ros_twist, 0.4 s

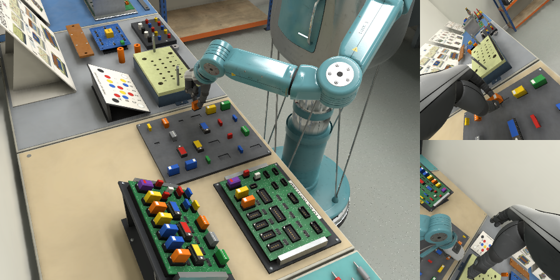R 467 69 393, 0 0 -100, 100 0 0, 96, tips 15 -12 123, 21 106 124, 4 106 125. L 487 63 63, 1 0 -100, -19 98 0, 0, tips 15 -36 124, 16 -59 124, 7 -44 68. Base. Camera 868 944 780, -32 -67 -67, -91 42 1

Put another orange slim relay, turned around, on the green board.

right_twist: {linear: {x: 0.000, y: 0.000, z: 0.000}, angular: {x: 0.00, y: 0.00, z: 0.00}}
right_gripper: {position: 0.096}
right_thumb: {thumb_x: 0.000, thumb_y: 0.000, thumb_z: 0.000}
right_index: {index_x: 0.000, index_y: 0.000, index_z: 0.000}
right_middle: {middle_x: 0.000, middle_y: 0.000, middle_z: 0.000}
left_twist: {linear: {x: 0.011, y: 0.195, z: 0.030}, angular: {x: -0.02, y: 0.00, z: 1.27}}
left_gripper: {position: 0.000}
left_thumb: {thumb_x: 0.000, thumb_y: 0.000, thumb_z: 0.000}
left_index: {index_x: 0.000, index_y: 0.000, index_z: 0.000}
left_middle: {middle_x: 0.000, middle_y: 0.000, middle_z: -0.008}
cmd_vel: {linear: {x: 0.000, y: 0.000}, angular: {z: 0.000}}
